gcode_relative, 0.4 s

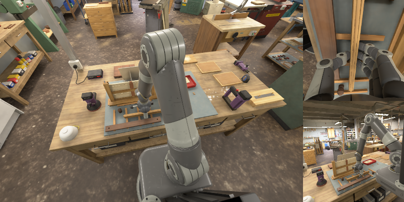R 490 106 50, 9 0 -100, 100 1 9, 14, tips 0 -20 175, 30 18 178, 0 18 178, -30 17 178. Base. Head -11 53. Camera 13 143 847, 59 -11 -80, -19 -98 0

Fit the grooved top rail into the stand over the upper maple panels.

G91 G1 X4.2 Y1.0 Z39.7 A0.0 B0.0 C0.0 S0.0
